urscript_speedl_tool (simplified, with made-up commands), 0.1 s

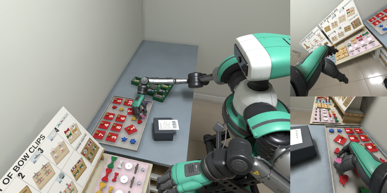R -18 897 876, 30 91 -30, -72 0 -70, 10, tips 15 29 125, 15 64 125, 6 43 75, -10 40 66, -22 39 60. L 103 567 267, 1 100 0, 100 -1 -9, 96, tips 15 12 123, 21 -106 124, 4 -106 125, -13 -107 122, -28 -104 102. Base. Camera 928, 0 64 77, 100 0 0

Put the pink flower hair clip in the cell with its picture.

right: speedl(in_tool([0.000, 0.000, 0.000, 0.00, 0.00, 0.00]), a=5)
right: rq_move(246)
right: set_thumb([0.009, 0.021, 0.000])
right: set_index([0.010, -0.020, 0.000])
right: set_middle([0.000, 0.000, 0.000])
right: set_ring([0.000, 0.000, 0.000])
right: set_little([0.000, 0.000, 0.000])
left: speedl(in_tool([0.000, 0.000, 0.000, 0.00, 0.00, 0.00]), a=5)
left: rq_move(0)
left: set_thumb([0.000, 0.000, 0.000])
left: set_index([0.000, 0.000, 0.000])
left: set_middle([0.000, 0.000, 0.000])
left: set_ring([0.000, 0.000, 0.000])
left: set_little([0.000, 0.000, 0.000])
set_base([0.000, 0.000, 0.00])
